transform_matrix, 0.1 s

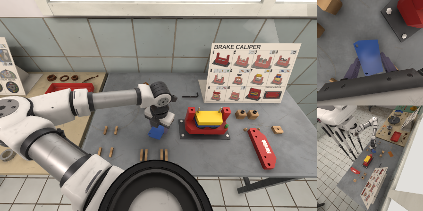R 556 -22 44, 0 0 -100, -53 -85 -1, 58. Base. Head -3 52. Camera 246 -4 604, 62 -3 -79, -5 -100 0
matrix: 0.846 -0.533 0.002 0.556 -0.533 -0.846 0.005 -0.022 -0.001 -0.005 -1.000 0.044; gripper: 0.058
base: 0.000 0.000 0.000
head: -0.051 0.906

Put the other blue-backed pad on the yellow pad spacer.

matrix: 0.819 -0.573 0.002 0.556 -0.573 -0.819 0.001 -0.027 0.001 -0.002 -1.000 0.101; gripper: 0.047
